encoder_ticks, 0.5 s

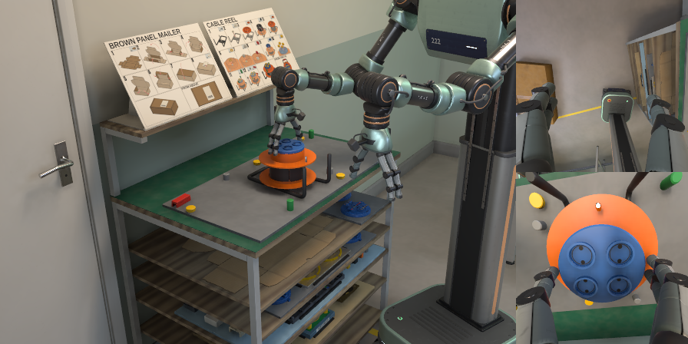R joints 19 18 86 18 -106 -17, 511 -355 156, -1 0 -100, 96 27 -1, 126, tips 0 -73 146, 12 71 146, -12 71 147. L joints 53 0 55 0 -107 90, 657 237 269, 0 0 -100, 0 -100 0, 126, tips 0 75 145, 12 -74 147, -12 -74 147. Torso joints 903. Base. Camera 1536 1170 853, -47 -79 -40, -85 52 -4
2268,2258,3025,2254,842,1857,126,0,-73,146,12,71,146,-12,71,147,2646,2047,2669,2046,830,3073,126,0,75,145,12,-74,147,-12,-74,147,903,0,0,2048

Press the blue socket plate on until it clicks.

2276,2265,3054,2265,807,1866,99,0,-59,146,12,56,147,-12,56,147,2646,2047,2668,2047,830,3073,126,0,75,145,12,-74,147,-12,-74,147,903,0,0,2048
